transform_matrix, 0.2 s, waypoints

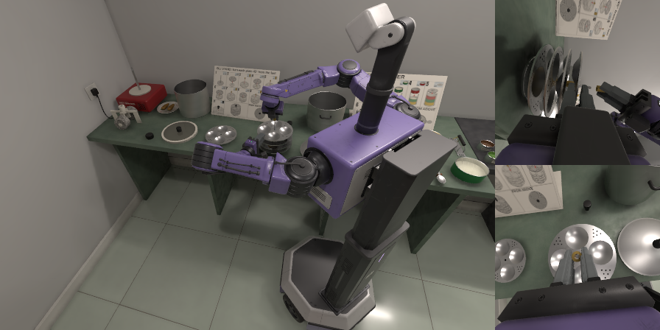R 537 -25 195, 36 -39 -85, -74 -68 0, 17. L 529 59 113, 44 -90 0, 0 0 100, 13. Base. Camera -289 617 871, 63 -36 -69, -54 -84 -6
right matrix: 0.574 -0.738 0.356 0.537 -0.624 -0.675 -0.393 -0.025 0.530 0.004 -0.848 0.195; gripper: 0.017
left matrix: 0.898 0.000 0.440 0.529 0.440 -0.003 -0.898 0.059 0.001 1.000 -0.003 0.113; gripper: 0.013
base: 0.000 0.000 0.000

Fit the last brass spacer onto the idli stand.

right matrix: 0.574 -0.737 0.357 0.536 -0.625 -0.676 -0.391 -0.025 0.530 0.002 -0.848 0.179; gripper: 0.000
left matrix: 0.898 0.000 0.439 0.526 0.439 -0.003 -0.898 0.065 0.001 1.000 -0.003 0.114
